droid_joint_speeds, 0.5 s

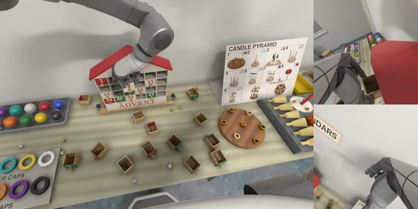R joints 84 76 -31 91 -98 103 -148, 580 -326 580, 0 0 -100, 100 0 0, 104, tips 9 -10 133, 25 112 135, 7 113 135, -11 113 131. L joints 114 20 -114 81 -70 91 -6, 561 20 237, 15 2 -99, 18 -98 1, 25, tips 14 -21 134, 16 -76 135, 7 -49 67, -11 -47 60. Torso joints 749. Base. Camera 129 -16 659, 59 -11 -80, -18 -98 0

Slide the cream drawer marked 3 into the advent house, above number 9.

[0.00, 0.00, 0.00, 0.00, 0.00, 0.00, 0.00, 0.00, 0.000, 0.000, 0.000, 0.000, 0.000, 0.000, 0.000, 0.000, 0.000, 0.000, 0.000, 0.000, 0.05, 0.00, -0.02, 0.13, -0.16, -0.10, 0.06, 0.90, 0.000, 0.000, 0.000, 0.000, 0.000, 0.000, 0.000, 0.000, 0.000, 0.000, 0.000, 0.000, 0.000, 0.000, 0.000, 0.000]
